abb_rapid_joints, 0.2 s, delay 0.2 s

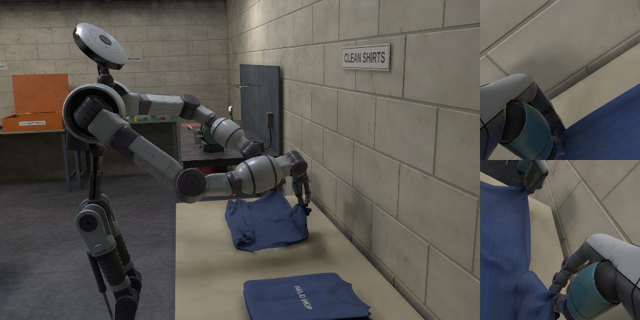R joints 55 19 -27 60 61 -69 -52, 865 -161 134, 12 2 -99, 49 87 8, 0, tips 22 52 151, 34 68 154, 6 62 152. L joints 91 40 -117 79 42 -35 75, 836 261 81, 8 1 -100, -100 -1 -8, 0, tips 20 -50 151, 26 -68 153, 6 -64 153. Torso joints 568. Base. Camera 344 -2078 774, 12 97 -22, 99 -13 -3
T_ROB_R: MoveAbsJ [55.2,19.2,-27.2,60.3,61.4,-69.2,-52.5], vmax, fine, tool0;
T_ROB_R: g_MoveTo 0.0;
T_ROB_R: Set_thumb [22.4,52.4,150.9];
T_ROB_R: Set_index [33.6,68.2,153.8];
T_ROB_R: Set_middle [5.7,61.9,151.7];
T_ROB_L: MoveAbsJ [90.9,39.9,-117.0,78.8,42.1,-34.8,75.4], vmax, fine, tool0;
T_ROB_L: g_MoveTo 0.0;
T_ROB_L: Set_thumb [20.0,-50.3,150.8];
T_ROB_L: Set_index [26.0,-67.5,153.5];
T_ROB_L: Set_middle [6.5,-64.4,153.0];
Set_torso [567.6];
Set_base [0.0,0.0,0.0];

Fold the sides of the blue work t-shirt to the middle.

T_ROB_R: MoveAbsJ [49.6,22.7,-25.7,74.4,58.1,-68.6,-42.0], vmax, fine, tool0;
T_ROB_R: Set_thumb [25.5,78.9,138.1];
T_ROB_R: Set_index [29.2,47.8,144.5];
T_ROB_R: Set_middle [6.1,56.1,148.3];
T_ROB_L: MoveAbsJ [88.7,43.1,-114.1,83.5,31.7,-36.5,82.0], vmax, fine, tool0;
T_ROB_L: Set_thumb [24.8,-77.6,138.7];
T_ROB_L: Set_index [28.8,-46.9,144.2];
T_ROB_L: Set_middle [7.0,-55.6,148.8];
Set_base [-0.1,0.0,0.0];
